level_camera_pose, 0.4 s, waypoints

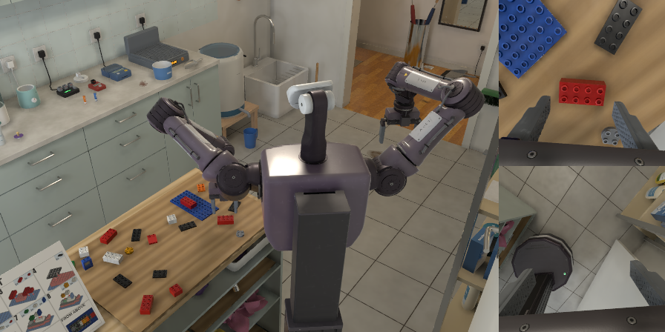R 526 935 1528, 0 100 0, 100 0 5, 110. L -116 1198 1454, 0 100 0, 100 0 4, 72. Base. Camera 1270, -1 56 83, 100 2 0
R632734632500600500600500505110 L471800613500600500600500504072 B500500500

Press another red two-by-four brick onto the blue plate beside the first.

L471802613
